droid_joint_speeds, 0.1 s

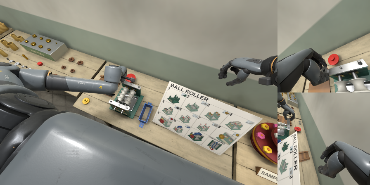R joints 18 64 -14 129 67 -72 10, 521 -215 1148, 0 -1 -100, 78 62 0, 21, tips 17 28 123, 25 66 125, 6 65 125, -13 40 67. L joints 20 75 -62 124 9 -64 94, 482 278 951, 1 5 -100, -95 -30 -3, 20, tips 17 -28 123, 25 -65 124, 6 -65 125, -13 -42 57. Torso joints 808. Base. Head 22 60. Camera 112 25 1545, 46 18 -87, 37 -93 0

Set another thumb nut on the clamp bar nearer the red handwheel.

[0.01, 0.00, -0.01, -0.01, 0.00, 0.00, 0.00, 0.78, 0.000, 0.000, 0.000, 0.000, 0.000, 0.000, 0.000, 0.000, 0.000, 0.000, 0.000, 0.000, -0.01, -0.05, -0.02, -0.06, -0.04, 0.02, 0.00, 0.94, 0.000, 0.000, 0.000, 0.000, 0.000, 0.000, 0.000, 0.000, 0.000, 0.000, 0.000, 0.000, 0.000, 0.000, 0.000, 0.00, 0.00, 0.00]
